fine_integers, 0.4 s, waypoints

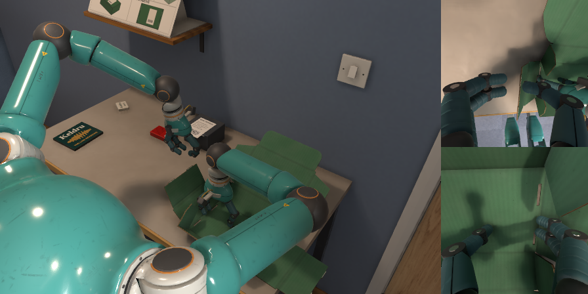R 475 -19 19, 1 1 -100, 0 100 1, 72, tips 0 -46 145, 12 44 146, -12 43 146. L 520 140 152, 15 -13 -98, -1 -99 13, 22, tips 0 20 129, 12 -19 131, -12 -19 131. Base. Camera -147 -479 871, 64 47 -61, 61 -80 2
47530,-1889,1886,3,31316,163,7216,0,-4584,14534,1151,4395,14632,-1152,4290,14649,51999,14048,15176,29997,-2,2336,2248,0,2040,12946,1152,-1906,13083,-1152,-1929,13102,0,0,0

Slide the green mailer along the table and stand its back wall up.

47387,-1870,686,-4,31362,-46,7693,0,-4442,14527,1151,5024,14687,-1152,4974,14626,52107,14074,15100,29991,-2,2313,2284,0,2060,12924,1152,-1917,13075,-1152,-1941,13094,-1,2,2
